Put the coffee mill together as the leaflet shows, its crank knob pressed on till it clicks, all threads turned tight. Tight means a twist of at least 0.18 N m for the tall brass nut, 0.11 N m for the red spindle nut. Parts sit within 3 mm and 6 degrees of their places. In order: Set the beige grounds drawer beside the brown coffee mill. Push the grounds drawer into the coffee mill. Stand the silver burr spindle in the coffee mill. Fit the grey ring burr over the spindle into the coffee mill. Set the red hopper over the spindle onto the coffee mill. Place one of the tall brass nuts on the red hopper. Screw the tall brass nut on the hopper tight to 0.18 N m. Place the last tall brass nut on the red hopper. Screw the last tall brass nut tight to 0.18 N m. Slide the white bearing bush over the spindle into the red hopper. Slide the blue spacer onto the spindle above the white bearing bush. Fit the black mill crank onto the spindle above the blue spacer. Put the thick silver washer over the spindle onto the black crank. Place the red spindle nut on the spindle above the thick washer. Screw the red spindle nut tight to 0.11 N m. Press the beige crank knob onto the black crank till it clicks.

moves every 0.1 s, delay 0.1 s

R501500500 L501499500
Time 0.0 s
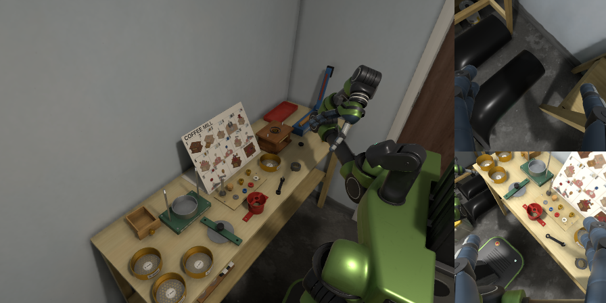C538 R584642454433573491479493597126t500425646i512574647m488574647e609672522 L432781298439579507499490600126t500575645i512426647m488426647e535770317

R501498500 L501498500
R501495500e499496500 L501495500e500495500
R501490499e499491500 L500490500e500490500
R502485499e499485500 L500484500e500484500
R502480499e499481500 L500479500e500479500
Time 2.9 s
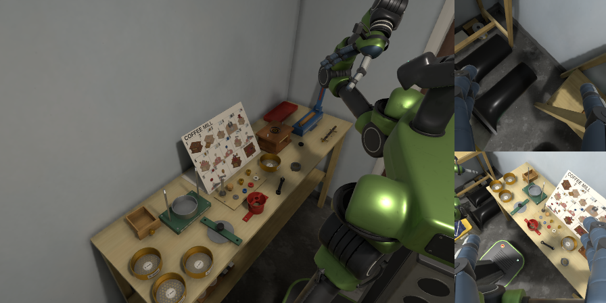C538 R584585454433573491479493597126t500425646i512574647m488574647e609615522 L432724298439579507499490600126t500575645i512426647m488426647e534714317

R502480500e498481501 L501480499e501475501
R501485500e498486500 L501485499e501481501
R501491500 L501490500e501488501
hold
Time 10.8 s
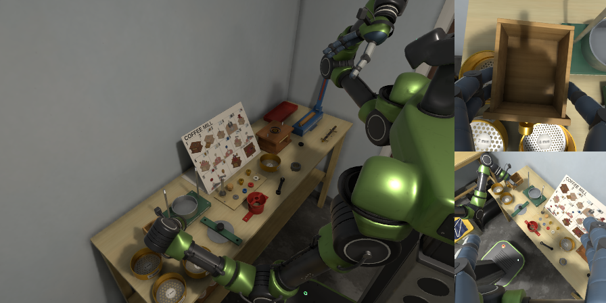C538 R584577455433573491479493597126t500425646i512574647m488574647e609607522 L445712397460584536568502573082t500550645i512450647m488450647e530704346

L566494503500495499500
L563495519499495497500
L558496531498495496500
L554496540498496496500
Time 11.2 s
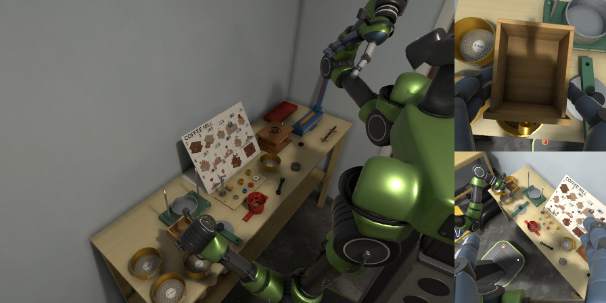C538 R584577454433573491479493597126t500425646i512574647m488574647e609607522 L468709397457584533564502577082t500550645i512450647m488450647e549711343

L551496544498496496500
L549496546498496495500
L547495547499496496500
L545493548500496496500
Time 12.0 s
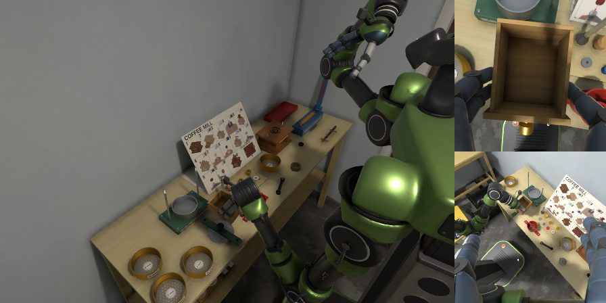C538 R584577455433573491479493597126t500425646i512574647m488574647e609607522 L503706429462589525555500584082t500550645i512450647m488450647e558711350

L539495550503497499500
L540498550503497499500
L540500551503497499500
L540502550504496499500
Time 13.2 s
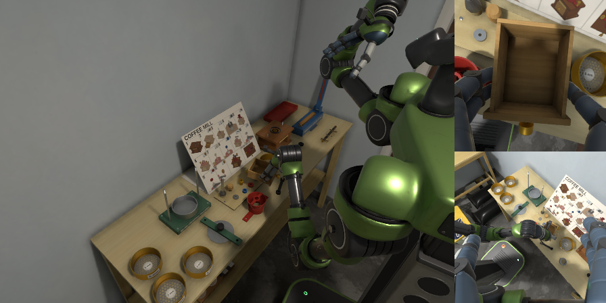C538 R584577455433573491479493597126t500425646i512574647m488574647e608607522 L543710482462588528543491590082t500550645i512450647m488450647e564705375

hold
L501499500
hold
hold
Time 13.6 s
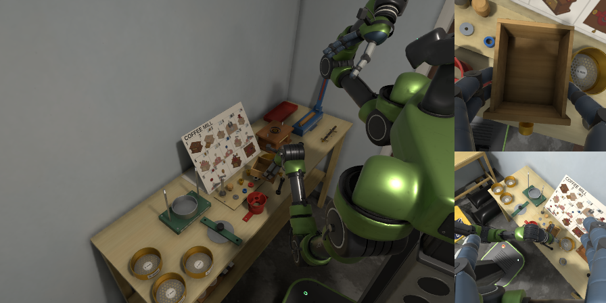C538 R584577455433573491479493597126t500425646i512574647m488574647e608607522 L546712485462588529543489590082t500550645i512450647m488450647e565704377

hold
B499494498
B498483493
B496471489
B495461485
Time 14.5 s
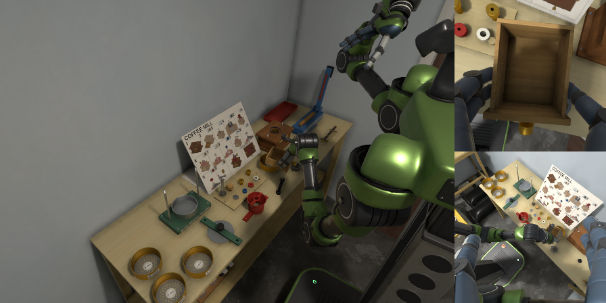C538 R604577474432573495485493599126t500425646i512574647m488574647e633607539 L568712507464588531549489587082t500550645i512450647m488450647e581704397

B493451481
B494457483
B495465486
B497476490
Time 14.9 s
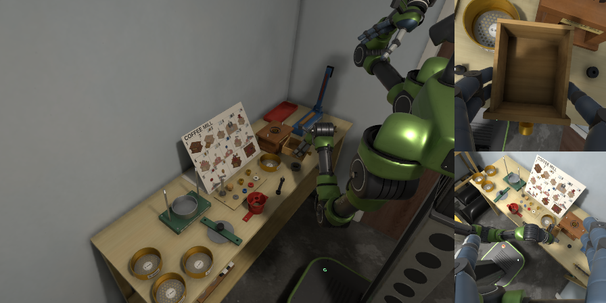C538 R625577491432573499490493599126t500425646i512574647m488574647e656606554 L591712526466588533554490584082t500550645i512450647m488450647e596704415

B498488495
hold
hold
hold
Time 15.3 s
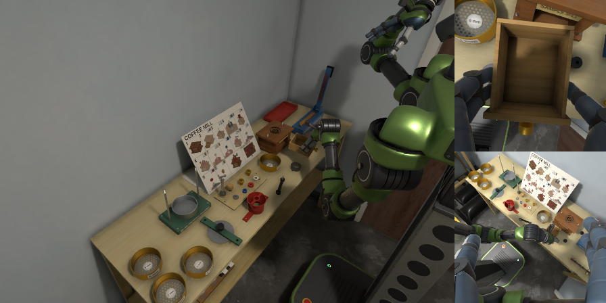C538 R631577495432573500492493599126t500425646i512574647m488574647e663606558 L598711531467588533555490583082t500550645i512450647m488450647e601704421

hold
hold
hold
hold
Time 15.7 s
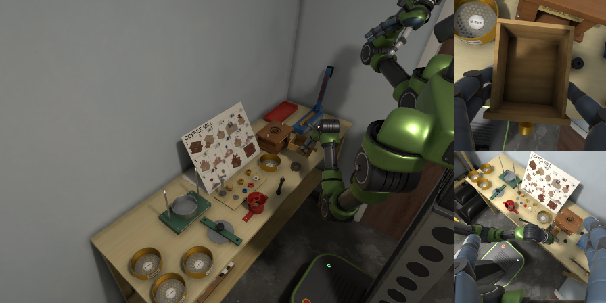C538 R631577495432573500492493599126t500425646i512574647m488574647e664607559 L597711531467588533555489583082t500550645i512450647m488450647e601704421

hold
hold
hold
hold
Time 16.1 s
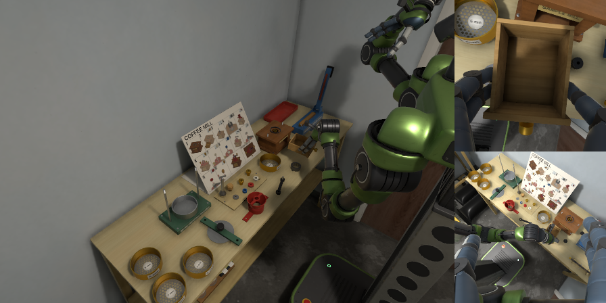C538 R630577495432573500492493599126t500425646i512574647m488574647e664606559 L597711531467588534555489583082t500550645i512450647m488450647e601704421

L501500500
L500506506498500500500
L499514514496500500500
L499521522494500500500
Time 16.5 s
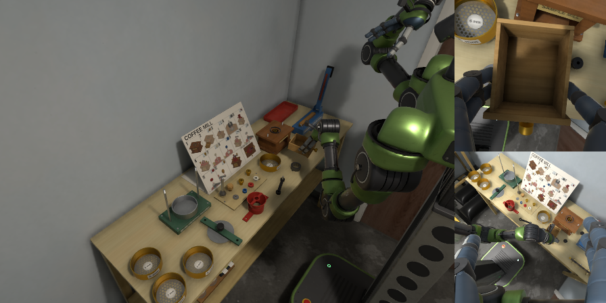C538 R631577495432573500492493599126t500425646i512574647m488574647e664607559 L598712531467588533555490583082t500550645i512450647m488450647e602704421

L500526526494500500500
L500527528493499500500
L499527528493499500500
L494520525
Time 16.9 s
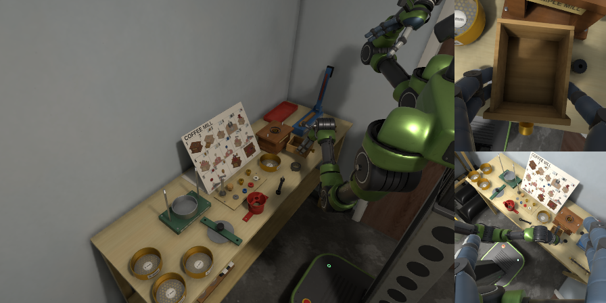C538 R630577495432573500492493599126t500425646i512574647m488574647e664607559 L597721540466591525555497584082t500550645i512450647m488450647e602699429

L490514519498500499500
L491506511
hold
hold
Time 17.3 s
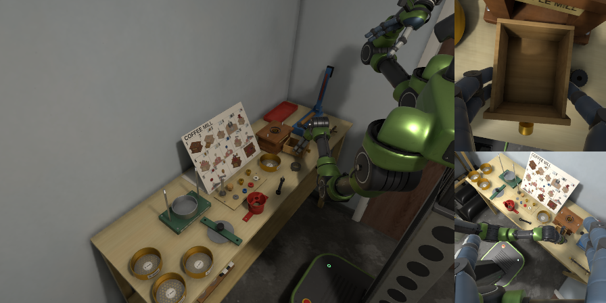C538 R631577495432573500492493599126t500425646i512574647m488574647e664606559 L595727548467592521554500584082t500550645i512450647m488450647e601695437

hold
hold
L497502501499500501500
L494504503499500502500
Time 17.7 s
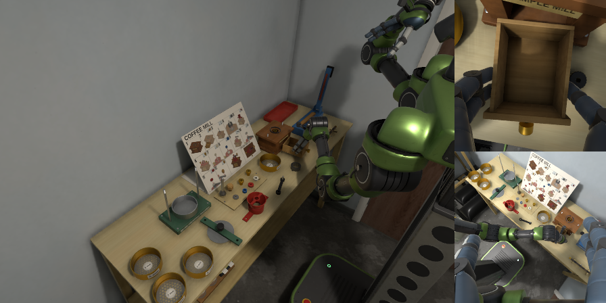C538 R631577495432573500492493599126t500425646i512574647m488574647e664606559 L595727548467592521554500584082t500550645i512450647m488450647e601694437

L493504505
L494502506
L494499507
L493498507500501500500
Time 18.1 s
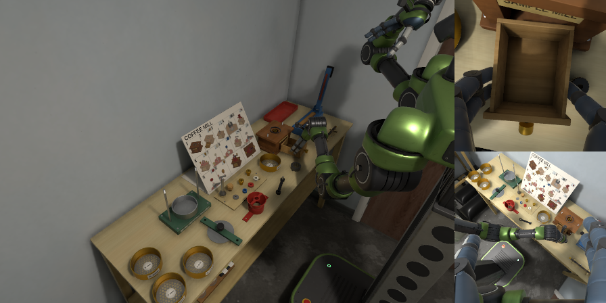C538 R630577495432573500492493599126t500425646i512574647m488574647e664606559 L592729550465592520554502584082t500550645i512450647m488450647e600693439

L489498505500504500500
L486499505500506500500
L482499506500508500500
L480498508500509500500
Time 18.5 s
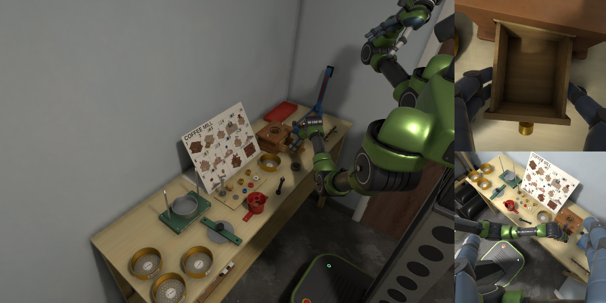C538 R631577495432573500492493599126t500425646i512574647m488574647e664606559 L589729553466592521557502582082t500550645i512450646m488450646e598691441

L480498510
L482498510
L488498507
hold
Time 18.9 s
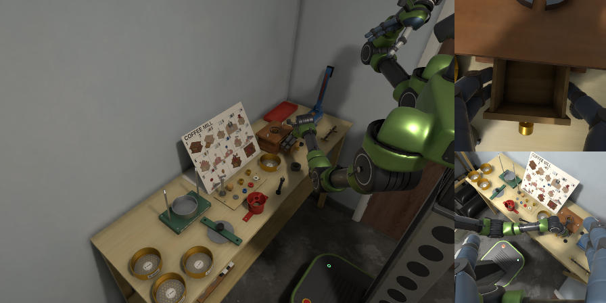C538 R630577495432573500492493599126t500425646i512574647m488574647e664606559 L582729557468592523563502577082t500550645i512450646m488450646e595689444

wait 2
L500499499t500485500i500512500m500512500
Lt500495500i500504500m500504500
Lt500501500i500499500m500499500
Lt500502500i500498500m500498500
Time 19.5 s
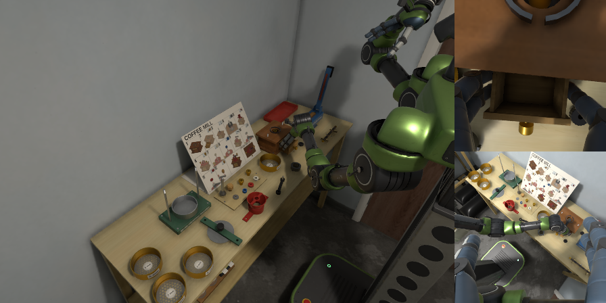C538 R631577495432573500492493599126t500425646i512574647m488574647e664606559 L581729558468592523563502577084t500551645i512450646m488450646e594688445

Lt500503500i500497500m500497500
Lt500504500i500496500m500496500
Lt500512500i500489500m500489500
Lt500513500i500488500m500488500
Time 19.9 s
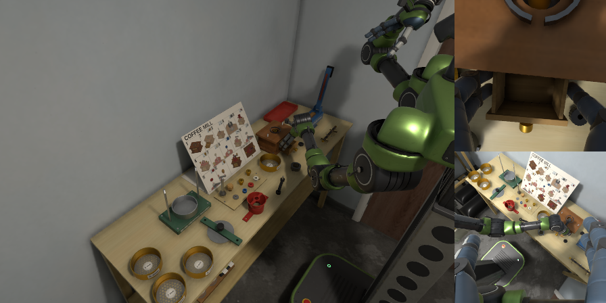C538 R631577495432573500492493599126t500425646i512574647m488574647e664606559 L581729558468592524563502577092t500555645i512446647m488446647e594688445

hold
Lt500504500
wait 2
L502499498
L508500492500501500500
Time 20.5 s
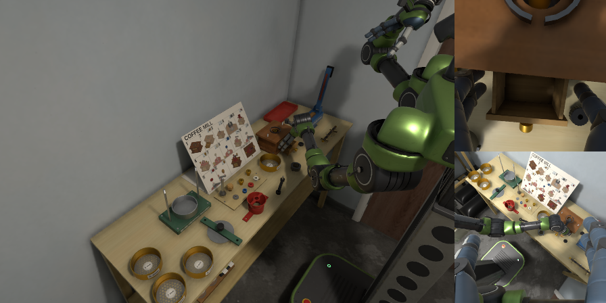C538 R631577495432573500492493599126t500425646i512574647m488574647e664606559 L581729558468592524563502577114t500566645i512435647m488435647e594688445

L516501485
L525503477501501499500
L532504473
L536504483501501499500
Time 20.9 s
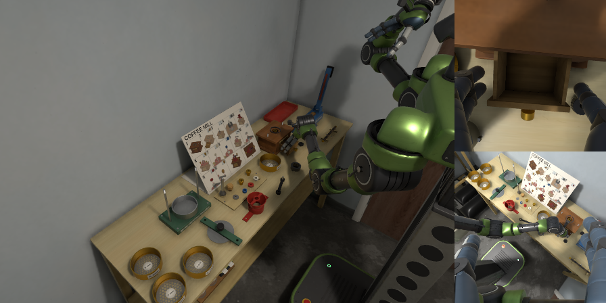C538 R630577495432573500492493599126t500425646i512574647m488574647e664606559 L585729554468592524564502577114t500566645i512435647m488435647e596691441

L535503498
L523503513
L508502521
L491501524
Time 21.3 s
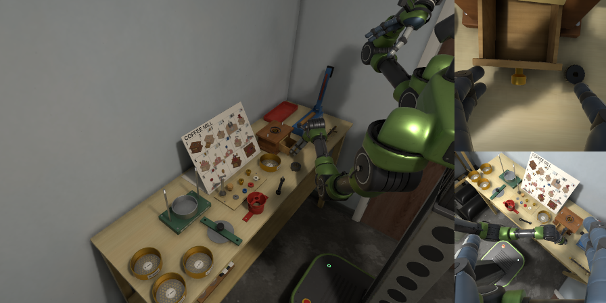C538 R631577495432573500492493599126t500425646i512574647m488574647e664607559 L597731551469592525565501576114t500566645i512435647m488435647e600693439

L481499522
L478498519
L479498515
L484498512
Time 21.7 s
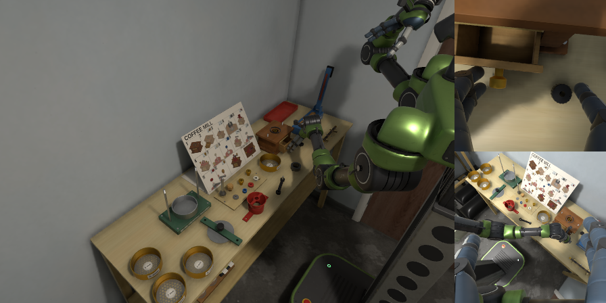C538 R630577495432573500492493599126t500425646i512574647m488574647e664606559 L592732560469592525565501576114t500566645i512435646m488435647e599687446

L488499508
L494499504
hold
hold
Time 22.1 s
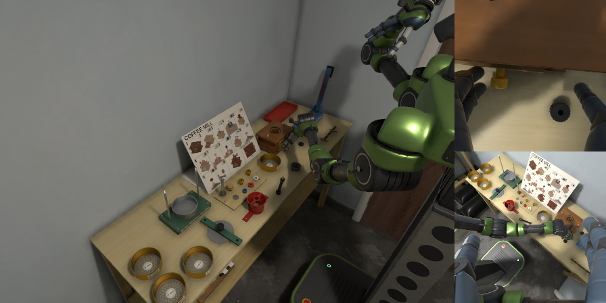C538 R631577495432573500492493599126t500425646i512574647m488574647e664606559 L588732564469592525565501576114t500566645i512435646m488435647e596683450

hold
R500500496498495497500t500508500i500492500m500492500 L506492493t500491500i500509500m500509500
R499500495495489494500t500512500i500488500m500488500 L512485486t500487500i500512500m500512500
R498500493493484492500t500511500i500489500m500489500 L513478474500499499500t500488500i500512500m500512500
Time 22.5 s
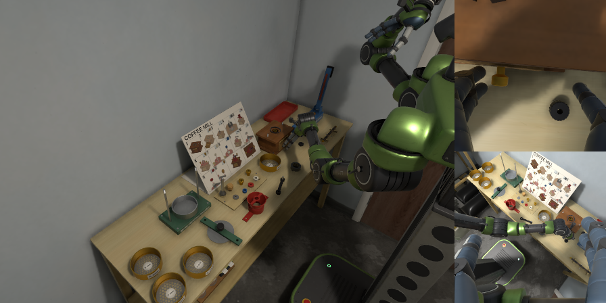C538 R631577495433575497489494599122t500430646i512569647m488569647e663607558 L589730563470592525565501576105t500562645i512439647m488440647e597683449

R498500492493482491500t500510499i500490499m500490499 L507475463501497499500t500488500i500512500m500512500
R498500492493481490500t500511500i500489500m500489500 L494478453501494499500t500487500i500512500m500512500
R499500492493481490500t500511500i500489500m500489500 L482483446502492499500t500488500i500512500m500512500
R498500493493481490500t500512500i500488500m500488500 L473487442502491499500t500488500i500512500m500512500
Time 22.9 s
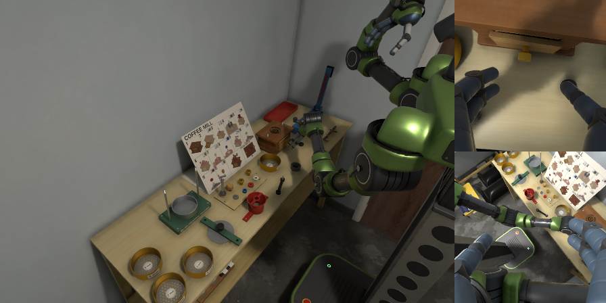C538 R630578492445580476467506594094t500444646i512555647m488555647e648611557 L590722550470592525561499579074t500546645i512454646m488455647e598692440

R498501495494481490500t500511500i500489500m500489500 L471488441502491499500t500488500i500512500m500512500
R497501496494481489500t500511500i500489500m500489500 L470489442501491499500t500488500i500512500m500512500
R497502497495481490500t500511500i500488500m500488500 L470489442501491499500t500488500i500512500m500512500
R497502497495480490500t500512500i500488500m500488500 L470490442501491499500t500499500i500501500m500501500
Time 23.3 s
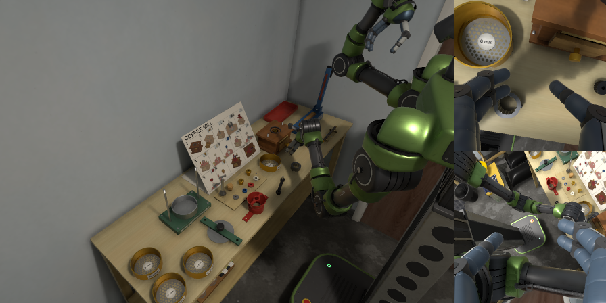C538 R630578491463583458448519583067t500457646i512541647m488541647e633616552 L579718530469592525553495585046t500532645i512468647m488468647e595702425

R497502497496480490500t500512500i500488500m500488500 L470491441501491499500t500491498i500507499m500507499
R496502498496480490500t500512500i500488500m500488500 L470492441500491499500t500497500i500503500m500504500
R495503499497480490500t500504499i500497499m500497499 L470492441500491499500t500496500i500505500m500505500
R494503500497480490500t500514496i500489497m500489497 L470493441500491498500t500497500i500503500m500503500
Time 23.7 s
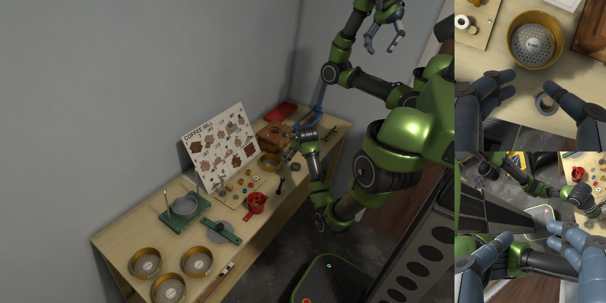C538 R629579490485583447432530567039t500471646i512527647m488527647e619622544 L568715510468592523544493590033t500525645i512474646m488475646e594708410

R494504500497479491500t500503500i500498500m500498500 L470494442500491498500t500486495i500511497m500511497
R493504501497479491500t500512497i500491498m500491498 L470495442499491498500t500497500i500502500m500502500
R493505501498479491500t500499501i500500501m500500501 L470495442499490499500t500504502i500499501m500499501
R492506502498479491500t500506498i500495499m500495499 L470495442499490499500t500508503
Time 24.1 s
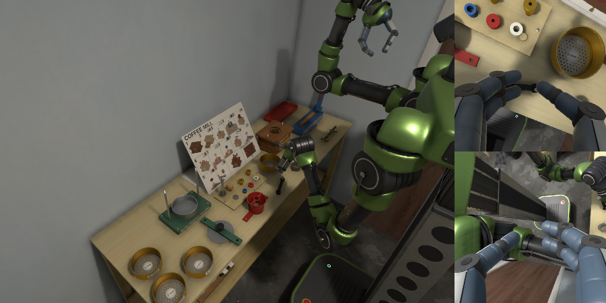C538 R627581491509581442421541546023t500481644i512521645m488521645e607627535 L558713490468593520534492594020t500518643i512480645m488481646e594711397

R492507502499479492500t500496502i500502501m500502501 L470495441499491498500
R491508503499479492500i500501501m500501501 L470496442499491498500
R491508504499479492500 L471496442499491498500m500499500
R490510505498479492500 L471497442499491499500
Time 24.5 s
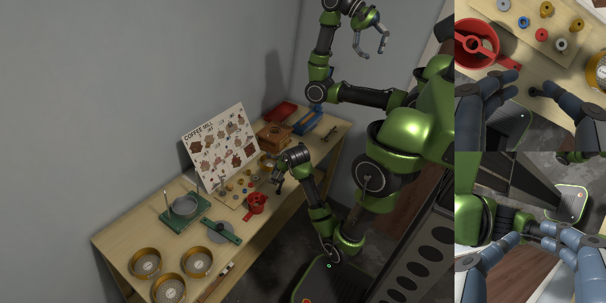C538 R625583493532578446417550524026t500478645i512521646m488521646e598633524 L547712470468594516523491597029t500524646i512477647m488478647e596713386

R490511506499479493500t500499500 L471497442500491499500
R489512506499479493500 L471498442500491499500
R489513506499478493500 L471499443500491498500
R489515507499478494500 L471501443499491498500
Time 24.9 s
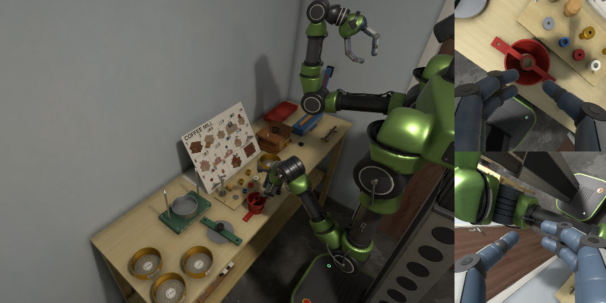C538 R621587495552573455419558501028t500477645i512522646m488522646e592640513 L536711449469594513512490599030t500524646i512477647m488477647e601713379

R489517509499478494500 L470501443499491499500
R488518510499478494500 L471502442499491499500
R488520511499478494500 L471502442500491499500
R488522512499478495500 L471502442500491499500
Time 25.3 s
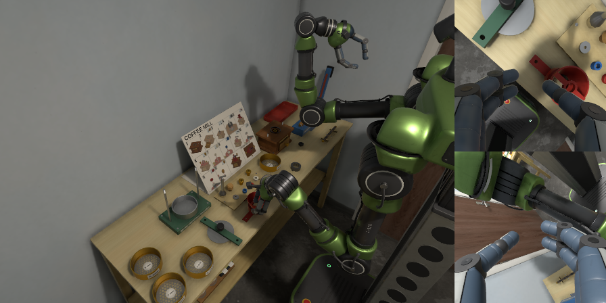C538 R617593499568567470426564479028t500477645i512522646m488522646e589648503 L525711429470595510501490600030t500524646i512477647m488477647e605713378

R489524513499478496500 L470503443500491499500
R489527514499477496500 L471503445500491499500
R488529516499477496500 L474503449500492499500
R488531517499477497500 L479502459500493499500
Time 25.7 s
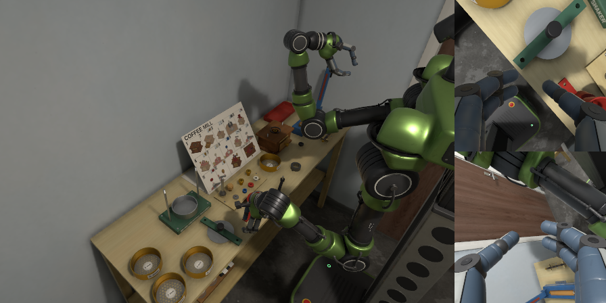C538 R613602504577563489439568459028t500477645i512522646m488522646e589657494 L514712409470595508490489599030t500524646i512477647m488477647e602713381

R489531517499479498500 L486501470499495499500
R494523512500485499500 L492500483499497500500
hold
R501503502
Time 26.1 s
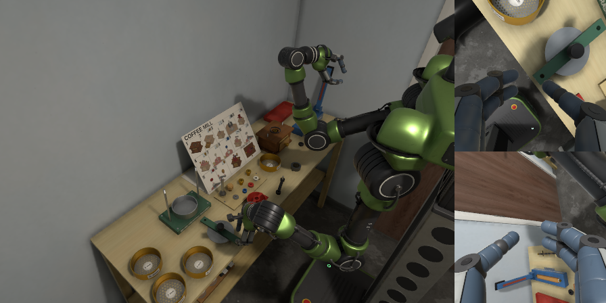C538 R609612510580560506452569446028t500477645i512522646m488522646e592667487 L509713399471596506485489598030t500524646i512477647m488477647e598713381

hold
hold
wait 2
R504499500 L502499501
hold
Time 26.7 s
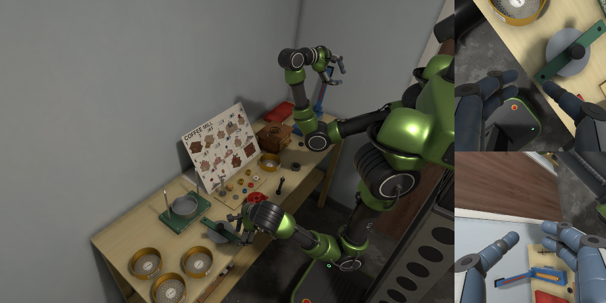C538 R609612510579560507452569446028t500477645i512522646m488522646e593668486 L509713399471595506485490598030t500524646i512477647m488477647e598713381

L502499501
hold
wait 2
R502497500 L501497500
R502493500e500493500 L501492500e499493500
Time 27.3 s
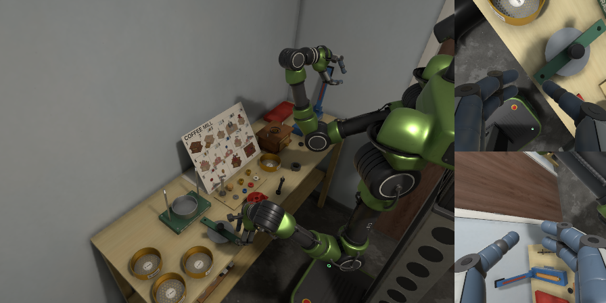C538 R609612510579561507452569446028t500477645i512522646m488522646e593668486 L509713399471595506485490598030t500524646i512477647m488477647e598713381

R502487500e500487500 L501486500e500487500
R502481500e501481500 L501481500e501480500
R502477500e500477500 L502476500e500477500
R502471500e499473501 L502471500e497475500
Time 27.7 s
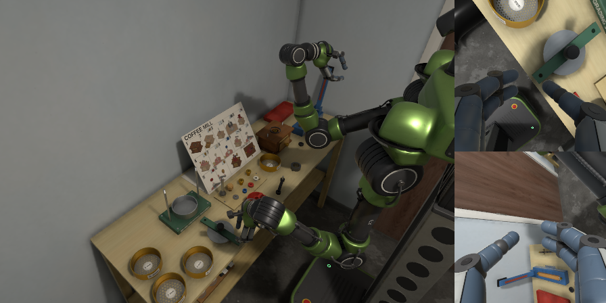C538 R609607510579560507452569446028t500477645i512522646m488522646e593664486 L509708399471595506485490598030t500524646i512477647m488477647e597709381

R502468500e497470501 L501468500e494475500
R502470500e498472501 L501470500e495475500
R501473500e499474501 L501472500e497475500
R501476500e501477500 L501475500e500475500
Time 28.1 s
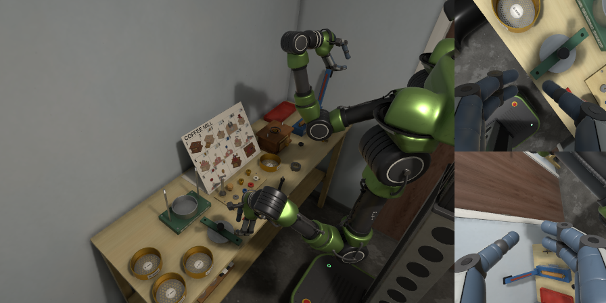C538 R609596510579561507452569446028t500477645i512522646m488522646e592654487 L509698399471596506485490598030t500524646i512477647m488477647e596700381

R502476500e501476500 L501475500e500475500
R502475500e501476500 L501474500e499475500
R502475501e501476500 L502474500e500475500
R502474501e500475501 L502473500e499475500
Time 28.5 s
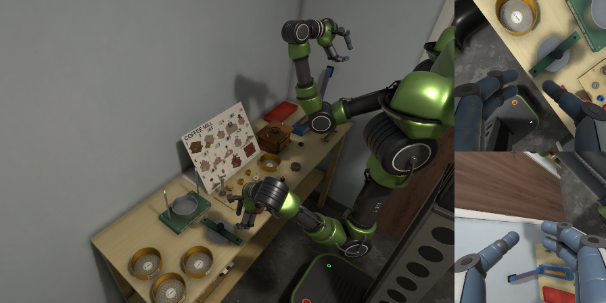C538 R609588510579561507452569446028t500477645i512522646m488522646e592645487 L509689399471596506485490598030t500524646i512477647m488477647e596691381

R502475500e500476500 L502475500e500475500
R502476500e501476500 L501475500e500475500
R502475500e501476500 L501475500e500474500
R502474500e500475500 L501473500e499474500
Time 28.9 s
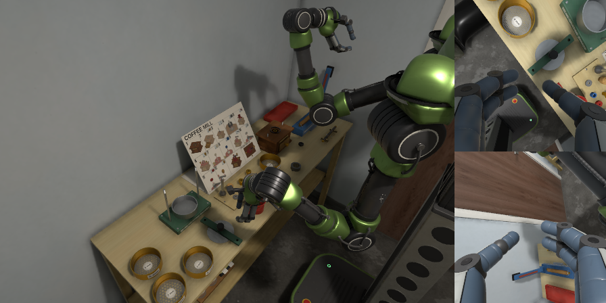C538 R609579510579560507452569446028t500477645i512522646m488522646e592636487 L509680399471595506485490598030t500524646i512477647m488477647e596683381

R502473500e500474500 L501473500e499474500
R502474500e500474500 L501473500e499474500
R502474500e500475500 L502474500e500474500
R502475500e501476500 L502475500e500475500
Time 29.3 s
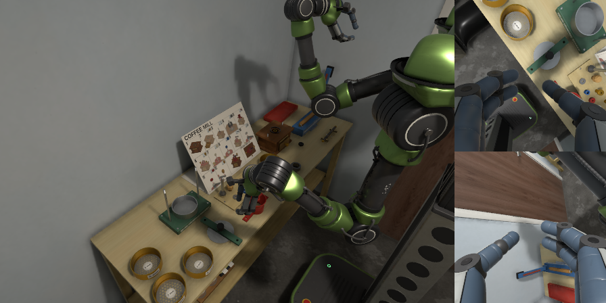C538 R609570510579561507452569446028t500477645i512522646m488522646e592627487 L509671399471595506485490598030t500524646i512477647m488477647e596673381

R502475500e500476500 L502474500e499475500
R502475500e500476500 L501474500e499475500
R502474500e500475500 L501473501e499475500
R502475500e500475500 L501474501e500475500
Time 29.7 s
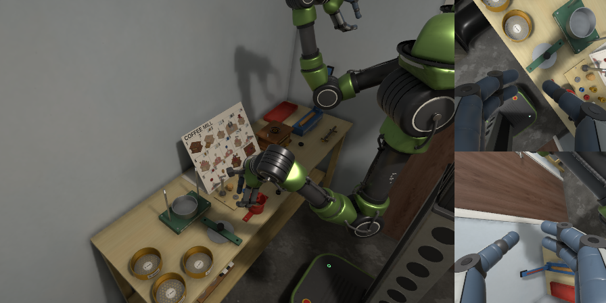C538 R609561510579561507452569446028t500477645i512522646m488522646e592618487 L509662399471595506485490598030t500524646i512477647m488477647e596664381

R502476500e501476500 L502476500e501475500
R503480500e503479500 L502480500e503475500
R503485500e503484500 L502485500e504479500
R502491500 L502490500e502487500
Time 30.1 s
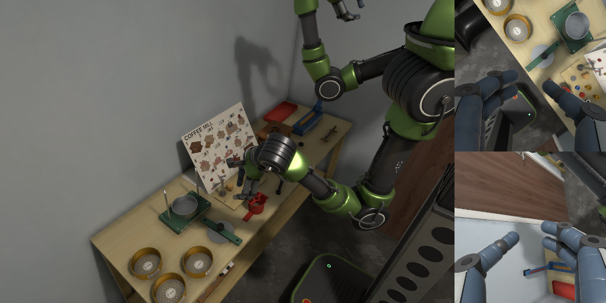C538 R609553510579560507452569446028t500477645i512522646m488522646e592610487 L509654399471595506485490598030t500524646i512477647m488477647e597655381

hold
hold
hold
hold
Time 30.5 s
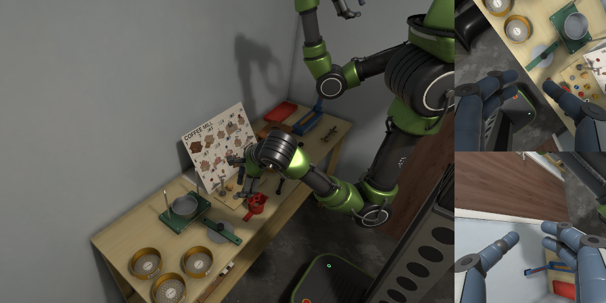C538 R609552510579561507452569446028t500477645i512522646m488522646e593607486 L509653399471595506485490598030t500524646i512477647m488477647e598652381

R503499500
hold
B501503500
B504512500
